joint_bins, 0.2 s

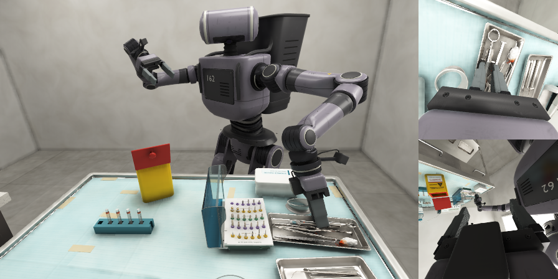R joints 81 38 -47 100 -54 89 -29, 373 -85 324, -26 74 -62, -96 -24 12, 94. L joints 43 88 -57 89 -112 77 143, 352 642 23, -1 36 -93, 67 70 26, 17. Torso joints 380. Camera 820 861 435, -53 -76 -37, -80 60 -7

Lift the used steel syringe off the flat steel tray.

128 128 128 128 128 128 128 255 129 128 129 127 128 129 126 46 128
